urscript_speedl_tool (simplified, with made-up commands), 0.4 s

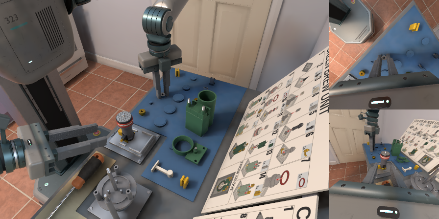R -195 452 378, 76 34 55, 58 0 -81, 46. L -31 524 620, 0 100 0, 91 0 41, 19. Camera 538, -3 70 72, 100 4 0

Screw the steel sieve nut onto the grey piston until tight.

right: speedl(in_tool([-0.001, -0.001, 0.037, 0.00, 0.00, 0.00]), a=5)
right: rq_move(164)
left: speedl(in_tool([0.002, 0.001, -0.035, 0.00, 0.00, 0.00]), a=5)
left: rq_move(229)
